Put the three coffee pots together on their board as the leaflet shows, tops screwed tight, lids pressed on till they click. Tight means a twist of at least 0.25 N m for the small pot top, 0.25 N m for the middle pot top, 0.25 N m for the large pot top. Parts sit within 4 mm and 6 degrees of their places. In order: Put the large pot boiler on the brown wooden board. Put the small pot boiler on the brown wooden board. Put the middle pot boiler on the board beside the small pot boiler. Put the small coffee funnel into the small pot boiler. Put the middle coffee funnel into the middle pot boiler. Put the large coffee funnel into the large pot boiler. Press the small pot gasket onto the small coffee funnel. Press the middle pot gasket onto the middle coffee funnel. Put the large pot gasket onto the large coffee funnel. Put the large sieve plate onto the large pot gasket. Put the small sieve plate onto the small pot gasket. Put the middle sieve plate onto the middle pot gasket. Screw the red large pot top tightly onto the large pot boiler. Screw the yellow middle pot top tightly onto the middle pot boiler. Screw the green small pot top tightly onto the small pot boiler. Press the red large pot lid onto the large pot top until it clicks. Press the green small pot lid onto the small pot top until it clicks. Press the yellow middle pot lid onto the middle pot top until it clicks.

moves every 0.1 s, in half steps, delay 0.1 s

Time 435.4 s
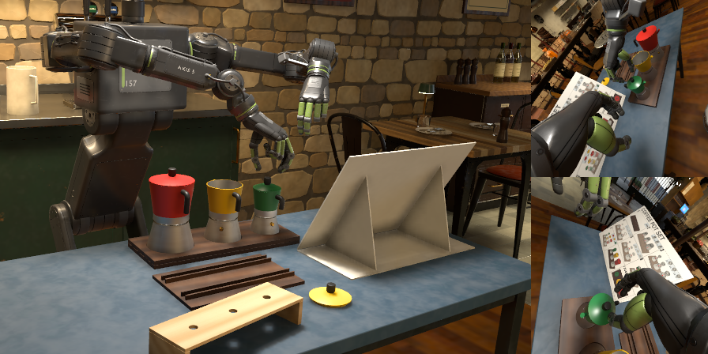C515 R510590636502600502600498493039t515520624i524574626m507574625r490540566l478539560e412525621 L536578686499600500518500598039t515480624i523426625m506426625r490460566l479461560e528546782

R514422471499518502500 L551496567
R510440476499514502500 L539496550
R504462484500510500500 L522498530
R500482494 L508498512
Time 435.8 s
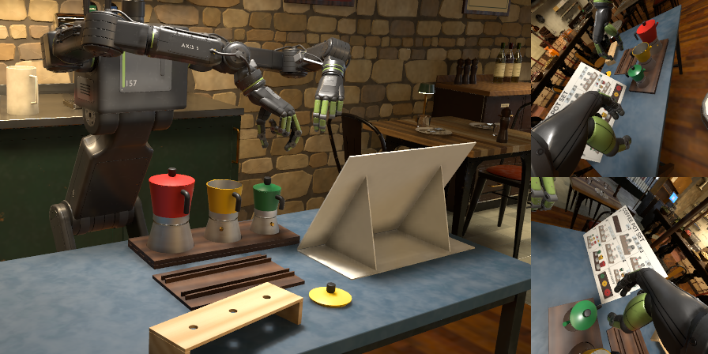C515 R513577632501600501598499482039t515520624i524574626m507574625r490540566l478539560e413520623 L545578697499600500518500598039t515480624i523426625m506426625r490460566l479461560e526544789

R497492497 L501496503
hold
hold
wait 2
R497498501 B502499500
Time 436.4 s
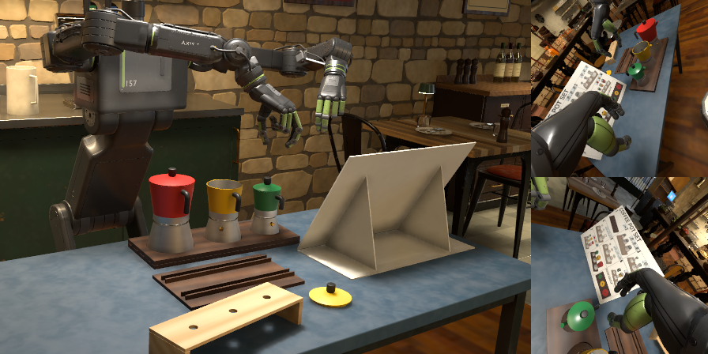C515 R513577631501600501598499482039t515520624i524574626m507574625r490540566l478539560e413519623 L546577698499600500518500598039t515480624i523426625m506426625r490460566l479461560e526544790

B508497500
B516494500
R498500495500500500500 B525491499
R498502493 B533488499
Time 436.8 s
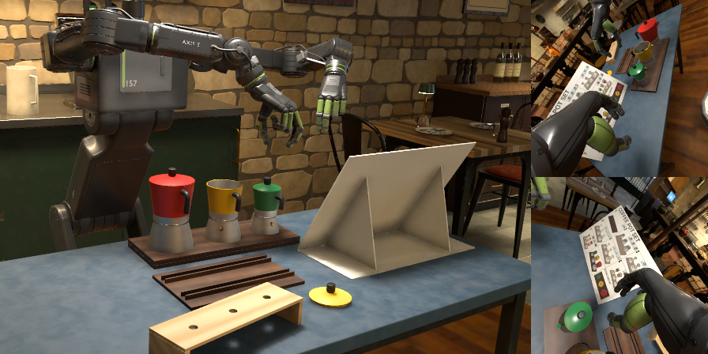C515 R514576629502600501598499482039t515520624i524574626m507574625r490540566l478539560e414520620 L547577695500600500518500598039t515480624i523426625m506426625r490460566l479461560e527544786

B540485499
B545483500
R498498499 B549482499
B551481499
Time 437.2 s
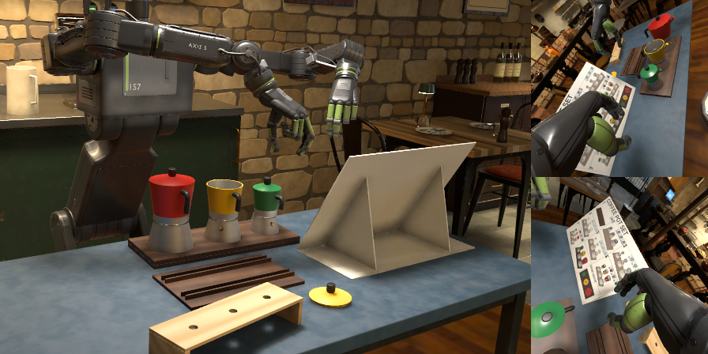C515 R520577610501600501598499481039t515520624i524574626m507574625r490540566l478539560e420520603 L553577677499600500518500598039t515480624i523426625m506426625r490460566l479461560e533544768

B553480499
B553481500
B551482499
B548482499
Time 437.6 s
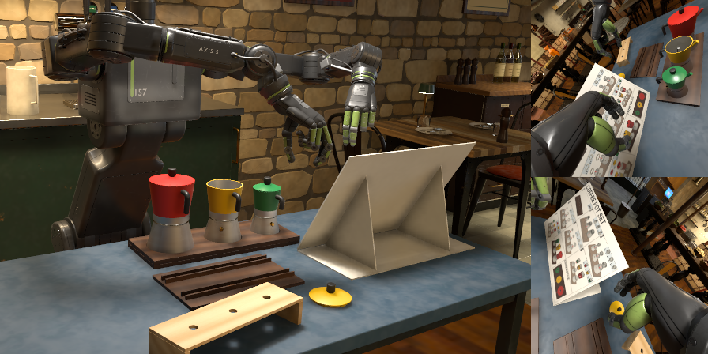C515 R528577587501600501598499481039t515520624i524574626m507574625r490540566l478539560e428519580 L561577654499600500518500598039t515480624i523426625m506426625r490460566l479461560e541544746

B543484499
B538486500
B531489500
B523491500
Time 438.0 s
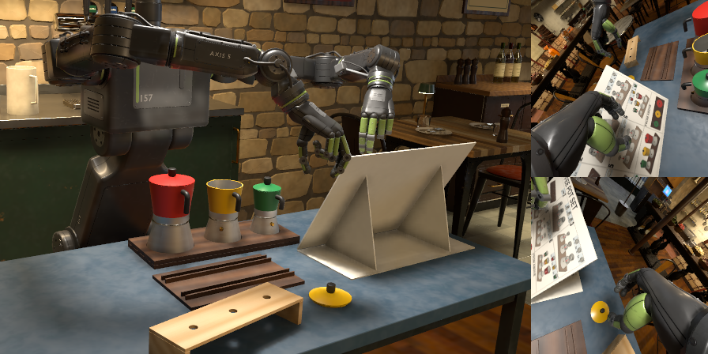C515 R534577567501600501598499481039t515520624i524574626m507574625r490540566l478539560e434519560 L567578634499600500519500598039t515480624i523426625m506426625r490460566l479461560e548543726

B515494499
hold
hold
hold
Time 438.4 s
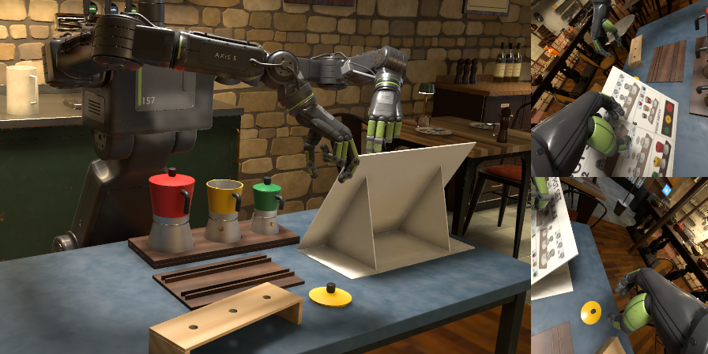C515 R537577560501600501598499481039t515520624i524574626m507574625r490540566l478539560e436519553 L570578626499600500519500598039t515480624i523426625m506426625r490460566l479461560e550543719

hold
hold
hold
hold
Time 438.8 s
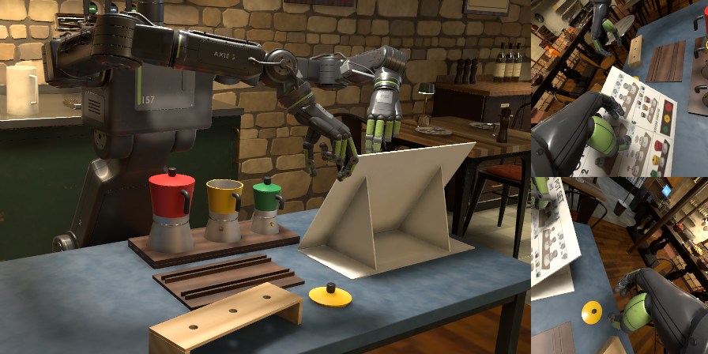C515 R536577561501600501598499481039t515520624i524574626m507574625r490540566l478539560e436519553 L570577627499600500519500598039t515480624i523426625m506426625r490460566l479461560e550544719

hold
hold
hold
R498510499500502500500
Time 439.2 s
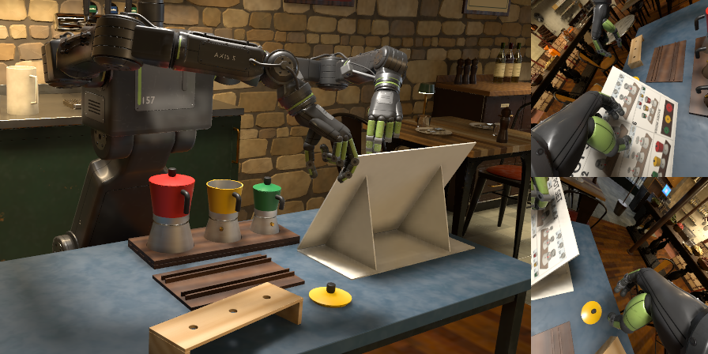C515 R536577560501600501598499481039t515520624i524574626m507574625r490540566l478539560e436519553 L570577627499600500519500598039t515480624i523426625m506426625r490460566l479461560e550544719

R500528494
R504556491500506500500
R507580488500510500500
R510600487500510500500e528552511
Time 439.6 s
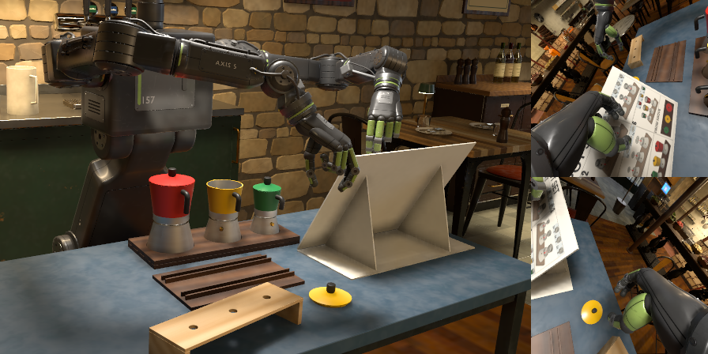C515 R537583559501600501598499478039t515520624i524574626m507574625r490540566l478539560e438523553 L570577627499600500519500598039t515480624i523426625m506426625r490460566l479461560e550544719

R510612485500512500500e532558517
R511616483498512499500
R511612483498512499500
R508594486498510499500
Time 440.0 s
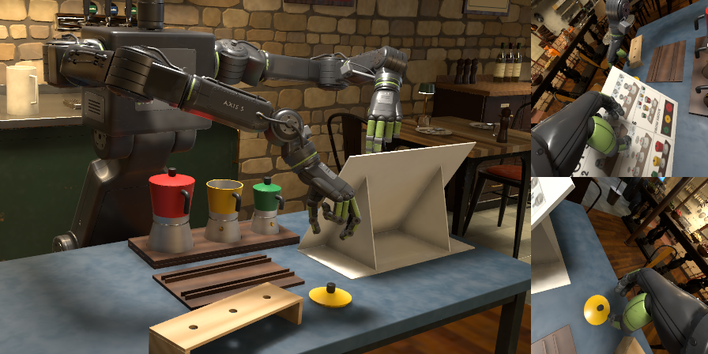C515 R540611555500600501595500469039t515520624i524574626m507574625r490540566l478539560e445540557 L570578627499600500519500598039t515480624i523426625m506426625r490460566l479461560e550544719

R504572491498506499500
R500544496498504499500
R498520499e503526510
R496506499e500518504
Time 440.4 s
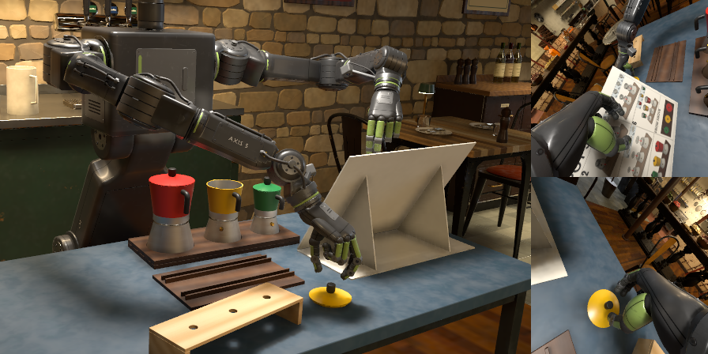C515 R542625553500600500594500465039t515520624i524574626m507574625r490540566l478539560e447548560 L570577627499600500519500598039t515480624i523426625m506426625r490460566l479461560e550544719

hold
R497498501500500500500
R497496501
hold
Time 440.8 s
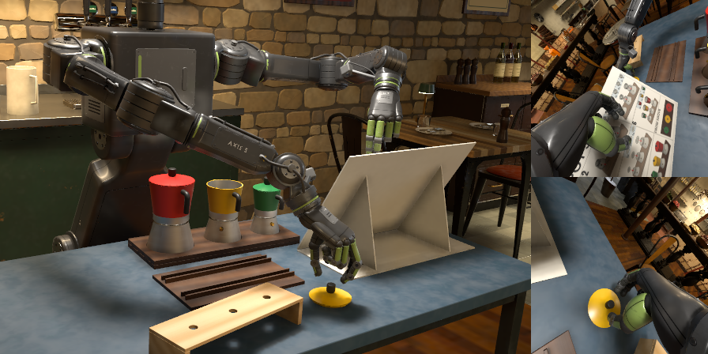C515 R542626553500600500594500465039t515520624i524574626m507574625r490540566l478539560e447549561 L570577627499600500519500598039t515480624i523426625m506426625r490460566l479461560e550544719

hold
R497502501
R497510501e502520507
R497520503e501534509
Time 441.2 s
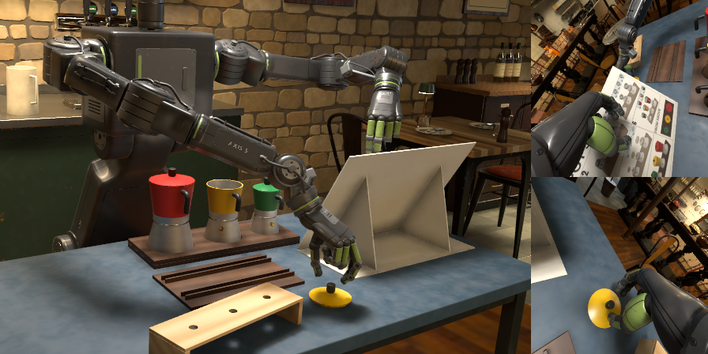C515 R542626553500600500594500465039t515520624i524574626m507574625r490540566l478539560e447550561 L570577627499600500519500598039t515480624i523426625m506426625r490460566l479461560e550544719

R497524503e502538512
R497520503e504532512
R497514503t500505500i500493500m500494500e505522510
R497506501500502500500t500512500i500487500m500488500e503516510
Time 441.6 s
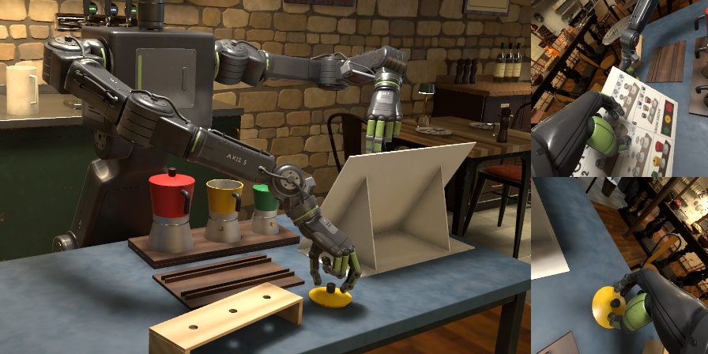C515 R542631554500600500594500465039t515520624i524574626m507574625r490540566l478539560e447556562 L570577627499600500519500598039t515480624i523426625m506426625r490460566l479461560e550544719

Ri500487500m500488500e502512507
R497496503501502498500t500510500i500494500
R496496500501504498500t500503500i500495500m500494500
Rt500502500e500512504
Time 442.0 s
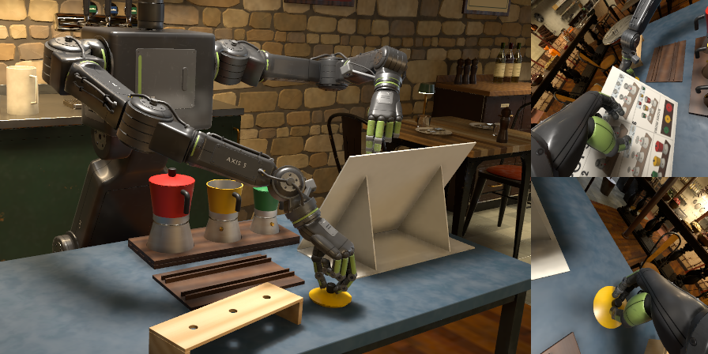C515 R542632554500600500593500463014t515532624i524561626m507561626r490540566l478539560e446558563 L570577627499600500519500598039t515480624i523426625m506426625r490460566l479461560e550544719

Ri499498499m500498499
Rt501508498i499496498m499497498r500500498l501500498
R497498501t501509497r500500497
Rt501510497i499496499m499496498l501500497
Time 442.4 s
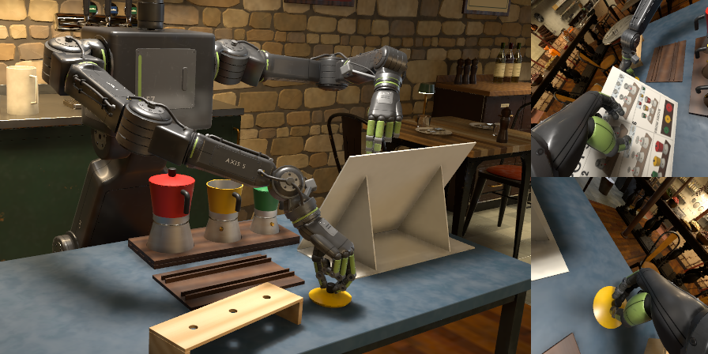C515 R542632554500600500593500463011t515533624i524558625m506560625r490540565l479539559e446560563 L570577627499600500519500598039t515480624i523426625m506426625r490460566l479461560e550544719

R497492503i499496499m500495498r500500497l501500497
R493482506500498500500t500510497i499495498r500500497
R484462513500492500500i499494498m500494498l501500498
R473444524500484500500r500500497l500500498
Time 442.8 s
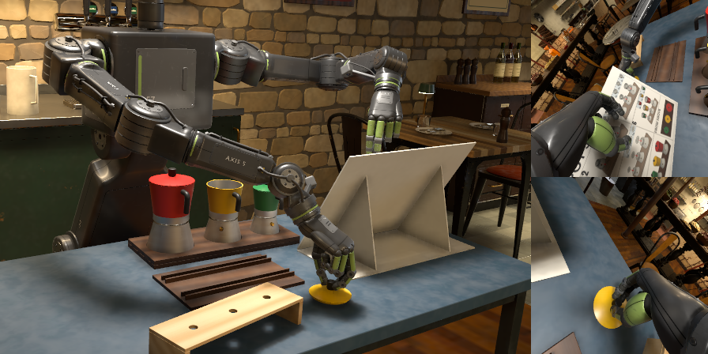C515 R541628555500600500594500465010t515534624i523558625m506560625r490540561l479539555e444558560 L570578627499600500519500598039t515480624i523426625m506426625r490460566l479461560e550544719

R463426539500472500500t501511497l500500498e467452457
R451414554500464500500t501513496i499494498m500493497r500501497l500500498
R444406562500460500500t501514495i499493498l500501498
R441404567501458503500t501515495m500492497r500501498
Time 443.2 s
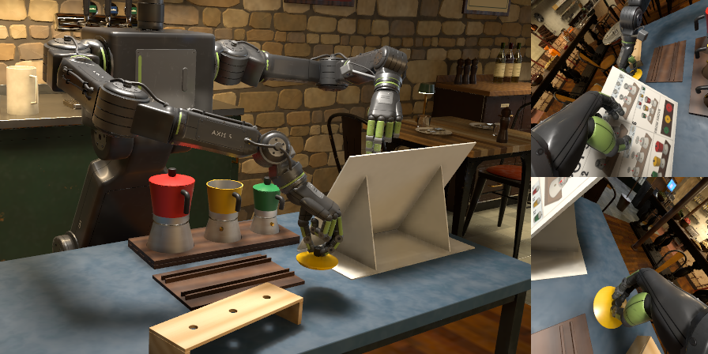C515 R532611566501600500599499489009t515534624i523557625m506559625r490541558l479539553e434547550 L570577627499600500519500598039t515480624i523426625m506426625r490460566l479461560e550544719

R441406569501458503500
R441410569502458501500t501514496r499501499l500501499
R437426574502458501500e470460484 Le501500496
R430444580501456503500t501512496i499494498m499493497r499501499l500501499
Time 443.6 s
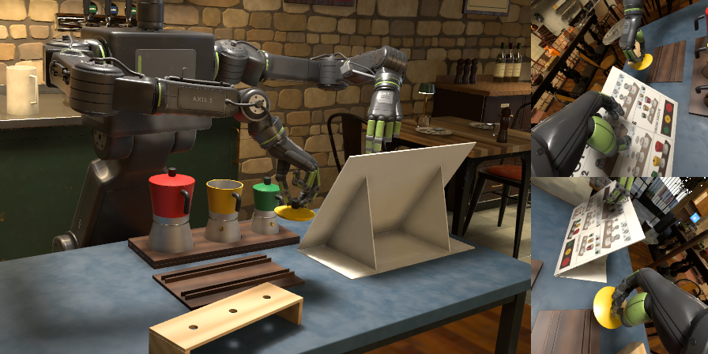C515 R519592581501600500598499520009t515534624i524557625m506559626r490542557l478541552e426537545 L570577627499600500519500598039t515480624i523426625m506426625r490460566l479461560e550544719

R423466588499456502500t500511496i499495498r500501499l500501499
R418484594500458500500t500510497i499496498m500494497
R416494598502458501500t500509497r500501499e487496495
R414498597501456503500t501510497
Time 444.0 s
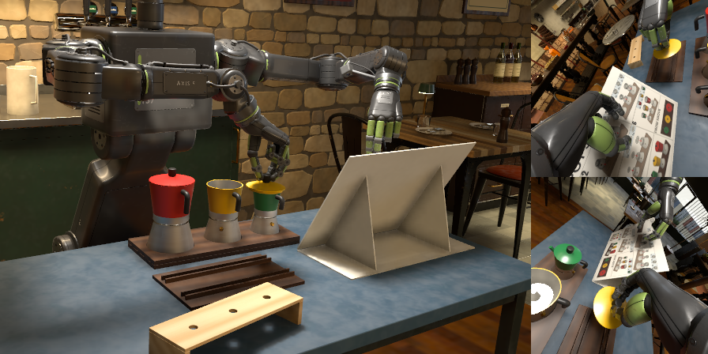C515 R505588598501600499589500546010t515534624i524557625m506559625r490542556l478542551e421536543 L570577627499600500519500598039t515480624i523426625m506426625r490460566l479461560e550544719

R418500594501458503500t501512496i499495498
R422504590502462501500t501513496m499493497
R437506572502468501500t501514496
R454510553502476501500i498494498
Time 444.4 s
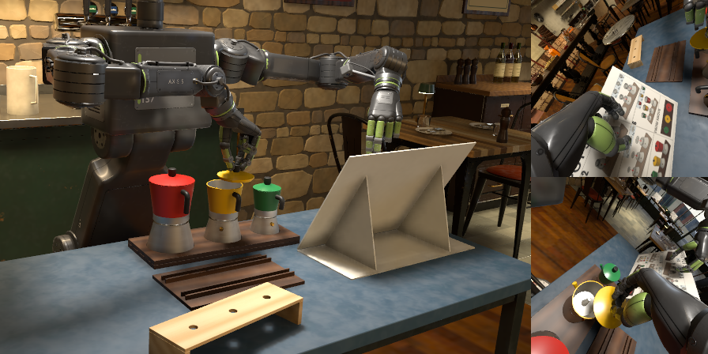C515 R487589619501600500570500572009t515534624i524557625m506559625r490543556l478542551e422536543 L570578627499600500519500598039t515480624i523426625m506426625r490460566l479461560e550543719

R473512530502486501500m500492496
R487508512
R494504504
Rt501512496i499494498m500493497
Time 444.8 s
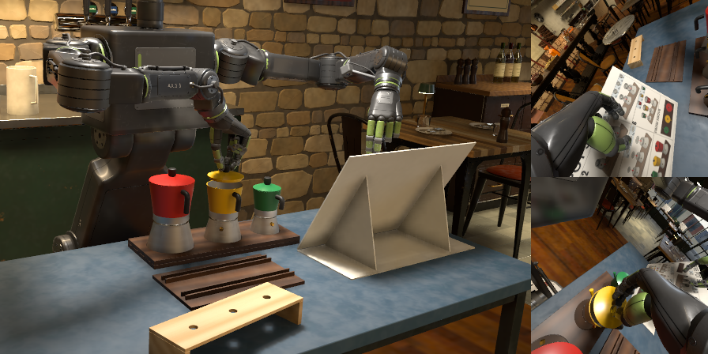C515 R483591623500600500565500576009t515534624i523557625m506559625r490543556l478542551e423538544 L570578627499600500519500598039t515480624i523426625m506426625r490460566l479461560e550543719

hold
hold
hold
R497500501
R496504500t500511496i499495498m499494497e502496501
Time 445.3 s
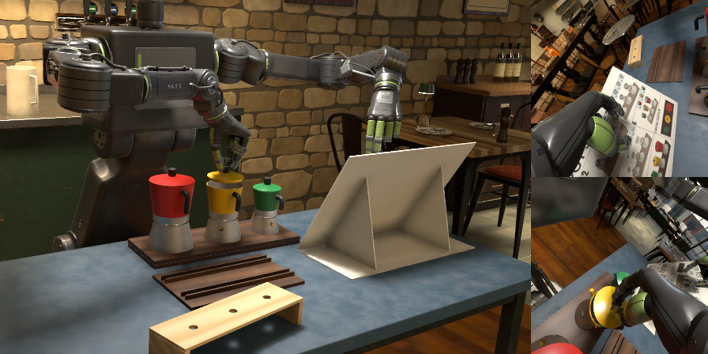C515 R484591623500600500565500576009t515534624i523557625m507559625r490543556l478542551e423538544 L570577627499600500519500598039t515480624i523426625m506426625r490460566l479461560e550543719

R496510500
R496514500
R496514500t501514496i499494498m500493497
R496514500t501515495m500492497
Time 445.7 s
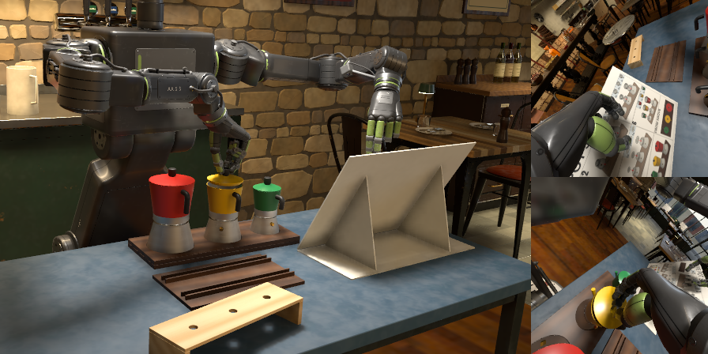C515 R483594623500600500565500576009t515534624i523557625m506559625r490543556l478542551e423540544 L570577627499600500519500598039t515480624i523426625m506426625r490460566l479461560e550544719

R498514499
R498514499
R496516500
R496520499500500500500
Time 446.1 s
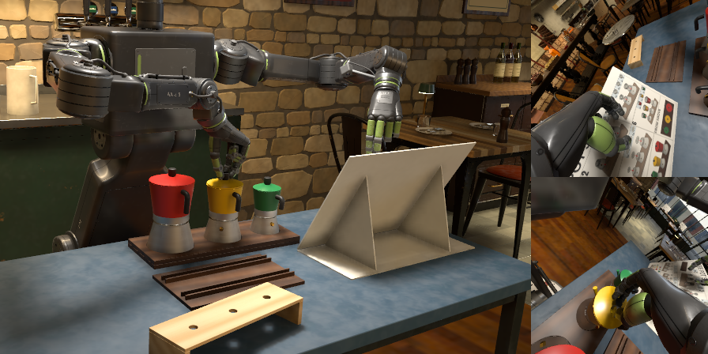C515 R483596623501600501565499576009t515534624i523557624m506559625r490543556l478542551e423541544 L570577627500600500519500598039t515480624i523426625m506426625r490460566l479461560e550544719

R498518499
R498514499t502516495i499494498
R496506499
R496500499t502516495
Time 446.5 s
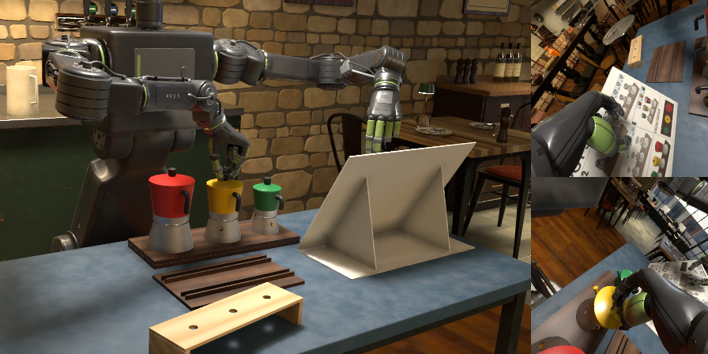C515 R483597623501600501565498576009t515533624i523556624m506558624r490543556l478542551e423542544 L569577627499600500519500598039t515480624i523426625m506426625r490460566l479461560e550544718

R496496499
R496494499
hold
R497496501
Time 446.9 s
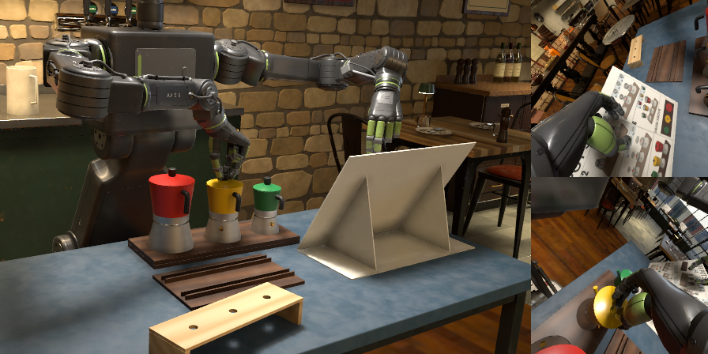C515 R483596623500600501565499576009t515534624i524557625m506559625r490543556l478542551e423541544 L570578627499600500519500598039t515480624i523426625m506426625r490460566l479461560e550544718

Rt501514496
hold
Rt501511496i499495498m500494497
Rt500508497i499497499m500495498
Rt500506498i499498499m500496498
R497494501t500505499i499499500m499497499r500500501l500500501
R496492500t500504499i500499500r500500502l501499502
R496490500t500503499i500499500m500498499r500499503
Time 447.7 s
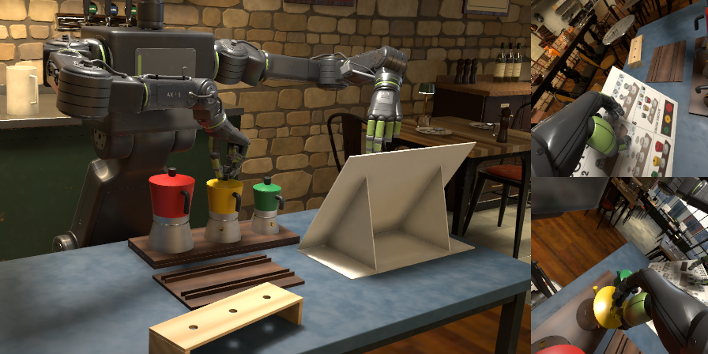C515 R483596623500600501565499576011t515532624i523557625m506559625r490543556l478542551e423541544 L570577627499600500519500598039t515480624i523426625m506426625r490460566l479461560e550544719

R497490501r500499503l501499503
R497492501t500502500r500499503
Ri500499500m500498499l500499502
R496496499t500502500r500499502l500499502
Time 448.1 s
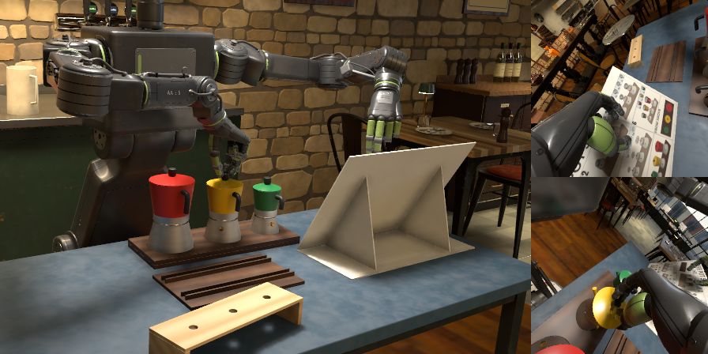C515 R483595623500600501565499576012t515532624i524557625m507560625r490542560l479541554e423540544 L570577627499600500519500598039t515480624i523426625m506426625r490460566l479461560e550544719

R496496499
Rr500500502
Rr500500501l501500501
Rt500501499r500500501
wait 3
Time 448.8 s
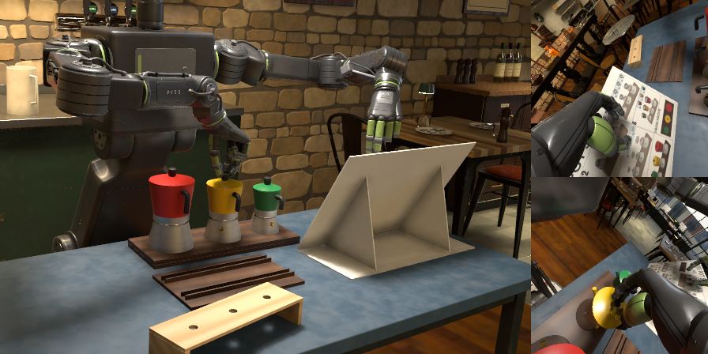C515 R483594623500600501565499576012t515532624i524557625m506560625r490541562l479540556e423540544 L570577627499600500519500598039t515480624i523426625m506426625r490460566l479461560e550544719

R497496501m500499500
Rt500501500i500500499
R497492501t500499500i500501500m500501500
R496490500t500496500i500504500m500503500
R496488500t500494500i500506500m500506499
R496484499t500488500i500516500m500513500r500500502l500500501
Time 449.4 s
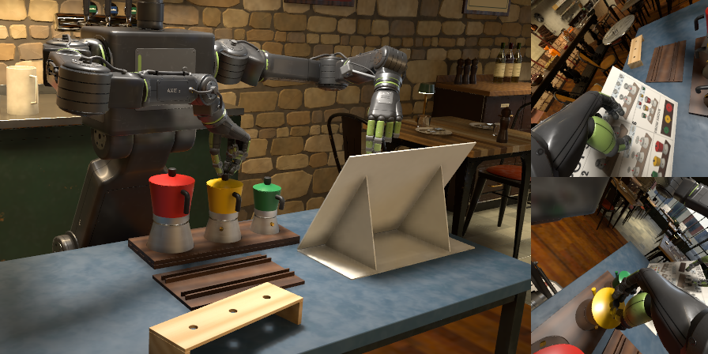C515 R483593623500600501565499576014t515531624i524559625m506561625r490541562l479540556e423539544 L570577627499600500519500598039t515480624i523426625m506426625r490460566l479461560e550544719

R493472497t500491500i500513500l500500502
R488460493r500500502
R478446485m500503500r500500502l500500502
R468434477
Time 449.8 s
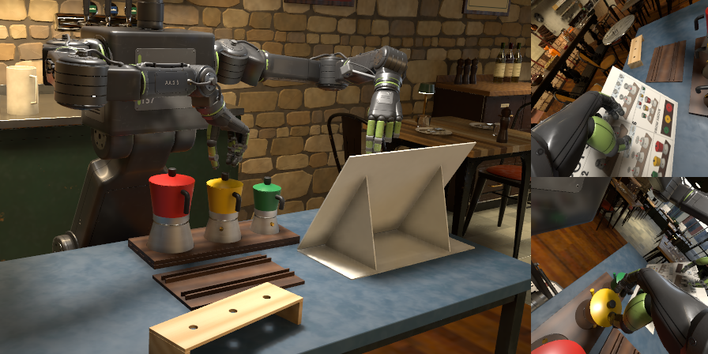C515 R482586622500600501565499576038t515520624i524573625m506573625r490541565l479540558e419534542 L570578627499600500519500598039t515480624i523426625m506426625r490460566l479461560e550544719

R463432473r500499501e451458487
R463438473
R473454481
R483472489
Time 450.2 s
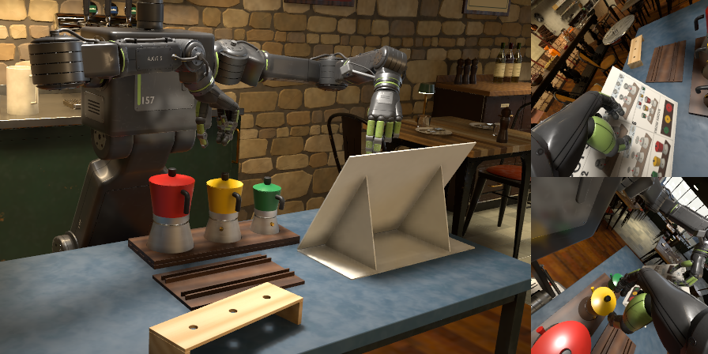C515 R475573616501600501565499576040t515519624i524574625m507574625r490540566l479539559e409527540 L570577627499600500519500598039t515480624i523426625m506426625r490460566l479461560e550544719

R491488496
hold
hold
hold
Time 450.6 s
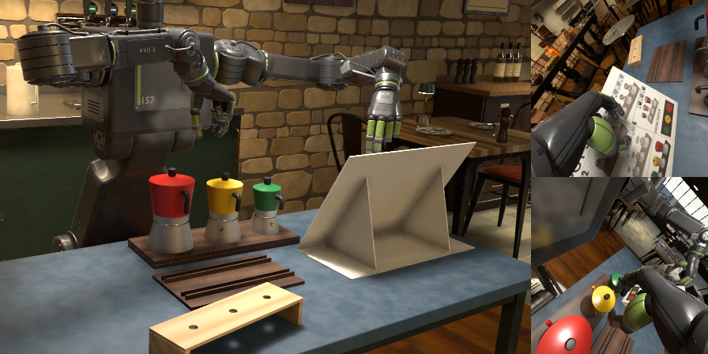C515 R474570615501600501565499576040t515519624i524574625m507574625r490540566l479539559e408527540 L570578627499600500519500598039t515480624i523426625m506426625r490460566l479461560e550544719

L484502502500506500500
L465508506500512500500t500506500i500494500m500494500
L440518511500522500500t500518500i500482500m500482500
L416526517500532500500t500522500i500478500m500478500
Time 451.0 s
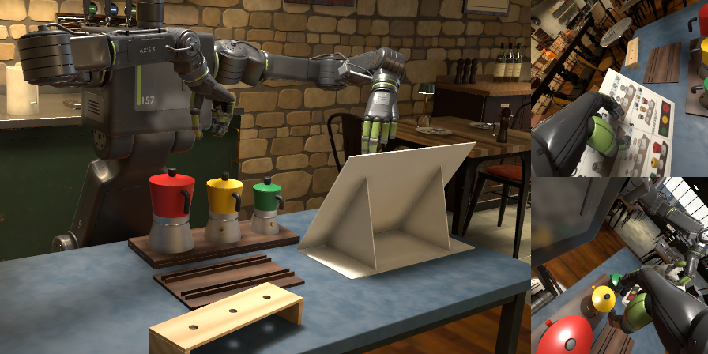C515 R474570615500600501565499576040t515519624i524574625m507574625r490540566l479539559e408527540 L567579627499600500523500597041t515481624i523425625m506425625r490460566l479461560e550544720

L396532519500540500500
L382538522500546500500
L377542523500548500500
R498498499 L377542523500548500500
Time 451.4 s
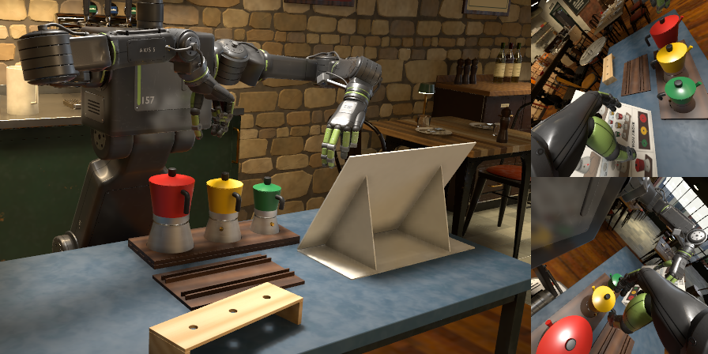C515 R473570616500600501565499576040t515519624i524574625m507574625r490540566l479539559e408527540 L545586631500600500550500587084t515502624i523404625m506404626r490460566l479461560e547543724

L379542523500546500500
L384540521500544500500
L405536518499538502500
L428532513499528502500
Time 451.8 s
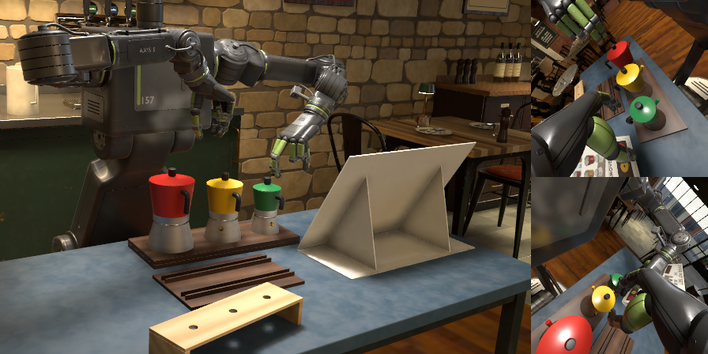C515 R474570615500600501565499576040t515519624i524574625m507574625r490540566l479539559e408527540 L520596636501600500577499564085t515503624i523403625m506403626r490460566l479461560e547546724

L457522507500516500500
L479512505500508500500
L493506502
L496500500
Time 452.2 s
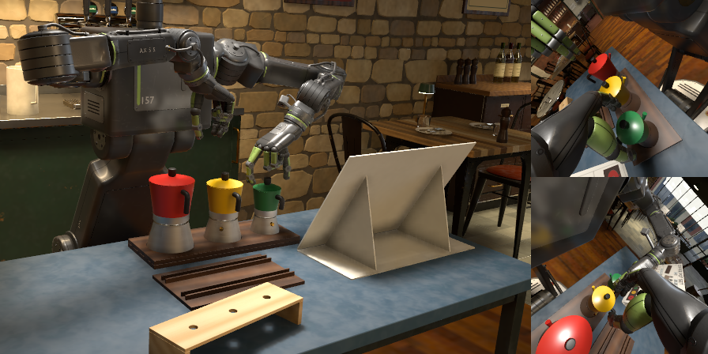C515 R474570615500600501565499576040t515519624i524574625m507574625r490540566l479539559e408527540 L509601638500600500585500552085t515503624i523403625m506403625r490460566l479461560e548549721

hold
hold
L498498499
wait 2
L497502501
L497508501
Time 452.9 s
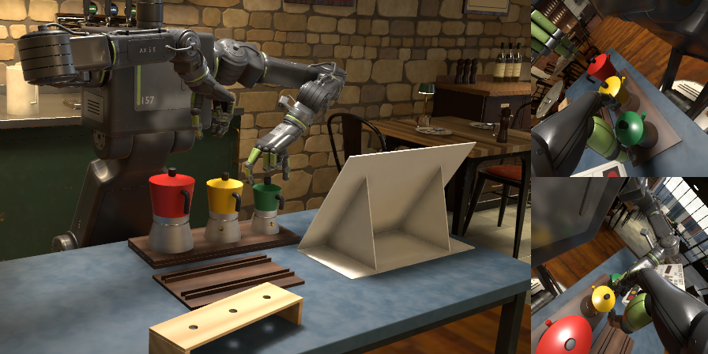C515 R474570615500600501565499576040t515519624i524574625m507574625r490540566l479539559e408527540 L509601638500600500585500552085t515503624i523403625m506403625r490460566l479461560e548549721

L497516501502500501500
L497524501
L497528501
L496526500
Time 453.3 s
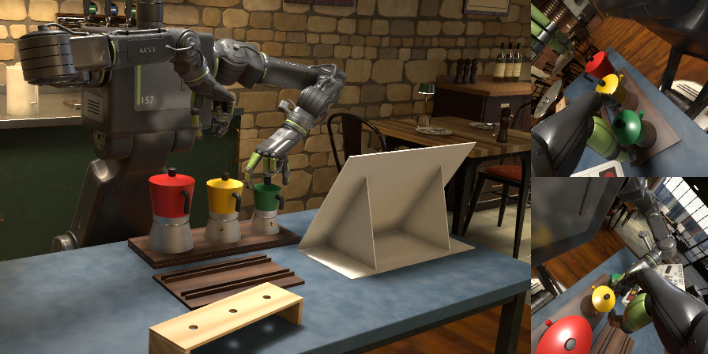C515 R474570615500600501565499576040t515519624i524574625m507574625r490540566l479539559e408527540 L509606639500600501585500552085t515503624i523403625m506403625r490460566l479461560e548551721

L496520500
L497514501t500492500i500507500m500506500
Lt500486500i500513500m500512500
L497498501500502500500t500487500i500513500e502494494
